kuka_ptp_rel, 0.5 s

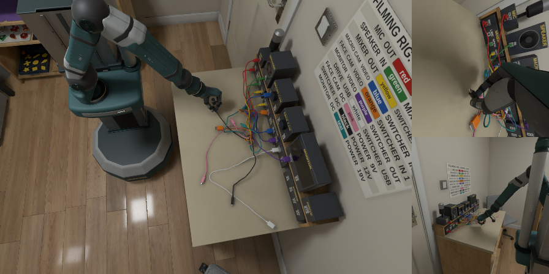R joints -76 22 123 -9 -39, 195 516 49, 42 12 -90, -29 96 0, 1, tips 16 36 124, 16 58 125, 7 45 63. Torso joints 506. Base. Camera 703 352 996, -37 10 -92, 17 98 4

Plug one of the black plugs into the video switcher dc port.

PTP_REL {A1 1.06, A2 0.43, A3 -2.00, A4 3.19, A5 6.62}
GRIP(0.0)
SET_thumb({thumb_x -0.3, thumb_y 1.3, thumb_z -0.2})
SET_index({index_x -0.3, index_y -1.0, index_z -0.6})
